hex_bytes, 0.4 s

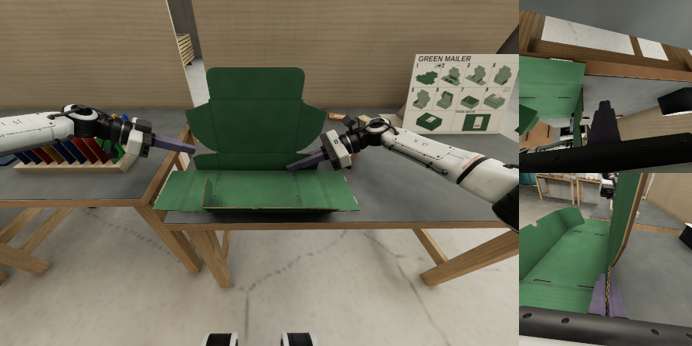R 102 380 424, -87 50 0, 0 0 100, 2. L -226 342 466, 76 56 34, -41 0 91, 0. Base. Head 0 44. Camera 1180, 0 70 72, 100 0 0

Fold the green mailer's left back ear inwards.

800800800800800800FF181065790785C7CB83EFFF800800800800800
